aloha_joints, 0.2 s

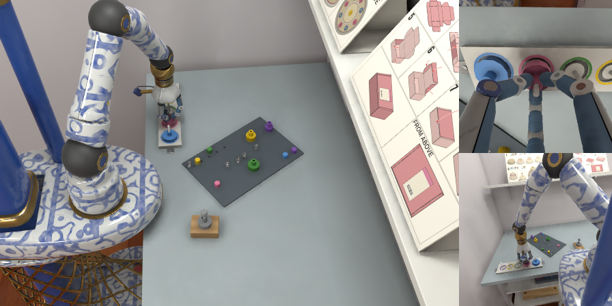R joints -63 33 -1 115 1 32 1, 255 366 51, 0 0 -100, 50 87 0, 10, tips 0 -12 146, 13 7 146, -10 6 146. Torso joints 554. Base. Camera 337 -819 1220, 7 65 -76, 99 -10 0
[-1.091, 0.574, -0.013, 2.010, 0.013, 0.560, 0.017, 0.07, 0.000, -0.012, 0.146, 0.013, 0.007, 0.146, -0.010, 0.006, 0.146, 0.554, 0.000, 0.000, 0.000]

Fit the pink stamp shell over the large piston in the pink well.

[-1.089, 0.580, -0.013, 2.008, 0.013, 0.555, 0.015, 0.00, 0.000, -0.002, 0.141, -0.001, -0.001, 0.138, 0.002, 0.000, 0.139, 0.554, 0.000, 0.000, 0.000]
